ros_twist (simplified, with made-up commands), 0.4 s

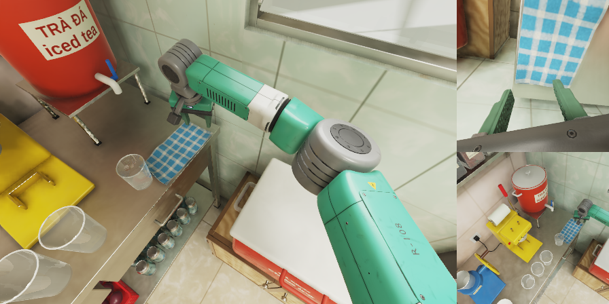R 545 -385 854, 7 -15 -99, 92 38 1, 57. Base. Camera 237 -61 1325, 29 -48 -83, -85 -52 0

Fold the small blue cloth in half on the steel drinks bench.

twist: {linear: {x: 0.013, y: 0.086, z: 0.084}, angular: {x: 0.18, y: 0.18, z: 1.07}}
gripper: {position: 0.084}
cmd_vel: {linear: {x: 0.000, y: 0.000}, angular: {z: 0.000}}
